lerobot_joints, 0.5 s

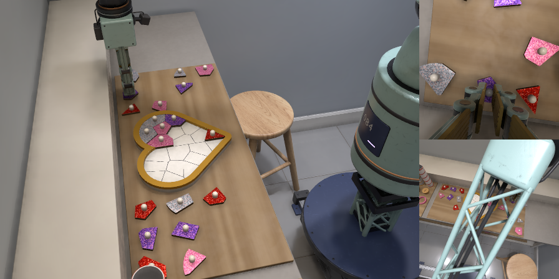R joints 19 46 98 0 35 160, 796 -267 45, 0 0 -100, -1 100 0, 12. Torso joints 78. Base. Camera 772 752 783, -15 -70 -70, -98 22 -1
{"j1.pos": 19.3, "j2.pos": 46.5, "j3.pos": 98.1, "j4.pos": 0.1, "j5.pos": 35.5, "j6.pos": 159.8, "grip.pos": 7, "t1.pos": 77.6, "forward.pos": 0.0, "left.pos": 0.0, "turn_left.pos": 0.0}

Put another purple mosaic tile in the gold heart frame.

{"j1.pos": 18.7, "j2.pos": 43.0, "j3.pos": 98.5, "j4.pos": 0.0, "j5.pos": 38.6, "j6.pos": 150.7, "grip.pos": 0, "t1.pos": 77.7, "forward.pos": 0.0, "left.pos": 0.2, "turn_left.pos": 0.0}
